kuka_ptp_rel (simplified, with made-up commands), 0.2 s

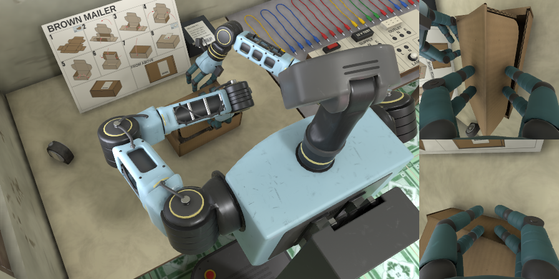R joints 50 11 -42 58 59 -78 110, 592 -50 74, 8 45 -89, 12 -89 -44, 16, tips 18 -16 131, 19 16 131, -19 16 131, -19 -16 131. L joints 72 14 -94 108 41 -92 99, 444 -23 130, 51 3 -86, -86 -6 -51, 43, tips 19 31 131, 19 -29 130, -19 -29 130, -19 30 130. Torso joints 759. Base. Camera -136 338 1098, 43 -27 -86, -48 -88 3

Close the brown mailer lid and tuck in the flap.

R: PTP_REL {A1 0.04, A2 0.04, A3 0.02, A4 0.13, A5 0.02, A6 -0.12, A7 0.09}
R: GRIP(15.9)
R: SET_middle({middle_x 0.0, middle_y 0.8, middle_z 1.1})
L: PTP_REL {A1 0.11, A2 -1.17, A3 -3.75, A4 0.65, A5 -4.63, A6 -0.69, A7 3.51}
L: GRIP(26.6)
L: SET_thumb({thumb_x 0.1, thumb_y -4.4, thumb_z -0.1})
L: SET_index({index_x 0.0, index_y 6.3, index_z 0.0})
L: SET_middle({middle_x 0.0, middle_y 6.2, middle_z 0.0})
L: SET_ring({ring_x 0.0, ring_y -5.7, ring_z -0.1})
SET_torso({t1 -1.0})
